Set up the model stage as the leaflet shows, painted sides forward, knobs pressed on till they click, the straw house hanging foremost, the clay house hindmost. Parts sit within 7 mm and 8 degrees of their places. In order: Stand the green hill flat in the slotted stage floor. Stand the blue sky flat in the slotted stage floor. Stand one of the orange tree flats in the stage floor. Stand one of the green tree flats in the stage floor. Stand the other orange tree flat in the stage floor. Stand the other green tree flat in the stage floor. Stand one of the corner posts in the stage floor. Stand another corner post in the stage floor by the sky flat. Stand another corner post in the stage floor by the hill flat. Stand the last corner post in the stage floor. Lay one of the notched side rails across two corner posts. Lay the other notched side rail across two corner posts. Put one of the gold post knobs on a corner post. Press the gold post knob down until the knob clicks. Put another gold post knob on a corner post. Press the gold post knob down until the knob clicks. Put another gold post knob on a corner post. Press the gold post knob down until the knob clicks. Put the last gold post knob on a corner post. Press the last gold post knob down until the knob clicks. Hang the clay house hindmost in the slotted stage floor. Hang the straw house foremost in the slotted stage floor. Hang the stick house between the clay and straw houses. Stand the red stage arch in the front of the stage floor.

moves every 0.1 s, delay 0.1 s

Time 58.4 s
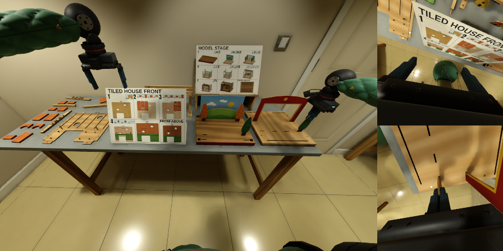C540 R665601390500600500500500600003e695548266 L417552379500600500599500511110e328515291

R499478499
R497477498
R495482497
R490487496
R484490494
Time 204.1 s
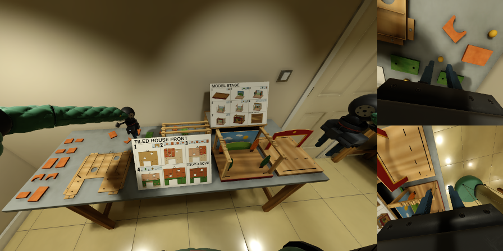C540 R647605339500600500511500401040e697547222 L401667416500600500489500599030e343554319

hold
L500500500
hold
hold
hold
L499509499
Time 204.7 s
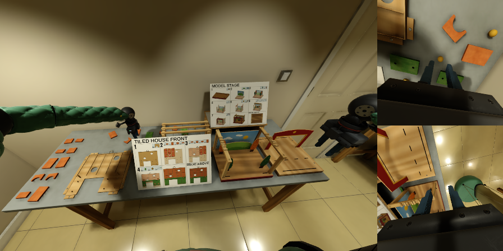C540 R647605339500600500511500401040e697547222 L401668417500600500489500599030e344554319

L499519500
L500525499
L500523499
L499517499
L499511499
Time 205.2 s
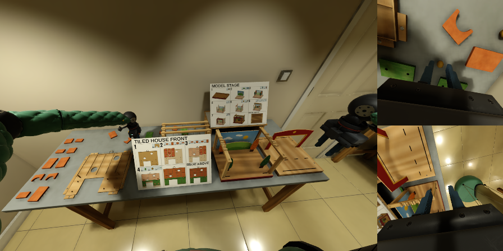C540 R647605339500600500511500401040e697547222 L401678417500600500489500599030e346559321

L499505499
hold
L499499499
L500499499500500500470
hold
L499499499
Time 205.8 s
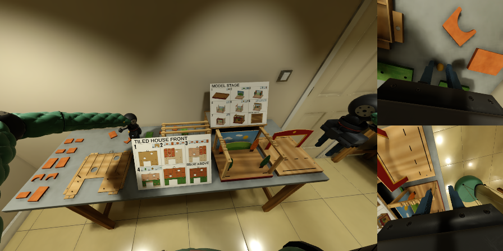C540 R647605339500600500511500401040e697547222 L401680417500600500489500599030e346561321

hold
hold
hold
L500497499
L501487498e504494505
L504475497
